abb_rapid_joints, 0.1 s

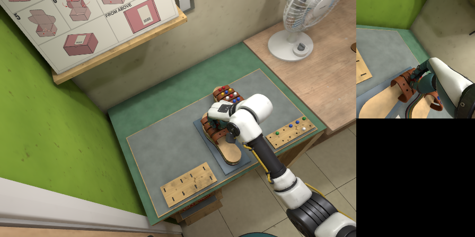R joints 37 2 83 15 -82 -16, 623 -209 146, 5 2 -100, 95 32 6, 5, tips 15 36 125, 24 55 126, 6 56 126, -10 41 61, -22 41 55. Torso joints 451. Base. Camera 338 22 896, 47 -16 -87, -58 -79 -17
MoveAbsJ [37.3,2.4,83.5,14.6,-82.1,-16.3], vmax, fine, tool0;
g_MoveTo 5.0;
Set_thumb [15.2,35.8,124.8];
Set_index [23.5,55.4,125.7];
Set_middle [6.2,56.3,126.0];
Set_ring [-10.2,41.0,60.6];
Set_little [-21.8,40.5,54.9];
Set_torso [450.6];
Set_base [0.0,0.0,0.0];

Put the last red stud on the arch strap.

MoveAbsJ [37.0,2.4,83.8,14.6,-82.0,-16.3], vmax, fine, tool0;
g_MoveTo 0.0;
Set_thumb [15.3,42.1,122.9];
Set_index [23.1,51.9,124.3];
Set_middle [5.9,52.7,124.4];
Set_ring [-10.3,40.9,60.6];
Set_little [-21.4,40.6,55.0];
Set_base [0.0,-0.1,0.0];
